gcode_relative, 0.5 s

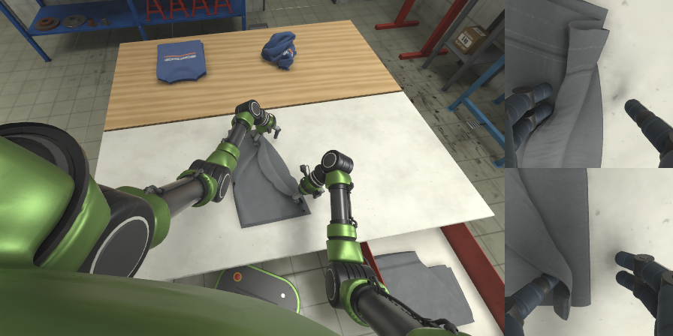R 491 -59 830, 4 -4 -100, 65 -75 6, 57, tips 0 -37 145, 12 36 147, -12 37 147. L 707 179 829, 5 -5 -100, 68 -73 7, 77, tips 0 48 146, 12 -47 147, -12 -47 147. Base. Head 20 60. Camera 97 24 1664, 46 17 -87, 34 -94 0

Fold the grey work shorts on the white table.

T1 G91 G1 X-5.5 Y4.7 Z2.0 A0.5 B0.8 C0.0 S39.3
T1 M100 (thumb) 0.0 7.1 0.1
T1 M100 (index) 0.0 -6.8 0.1
T1 M100 (middle) 0.0 -6.8 0.1
T2 G91 G1 X0.0 Y0.0 Z0.0 A0.0 B0.0 C0.0 S76.9
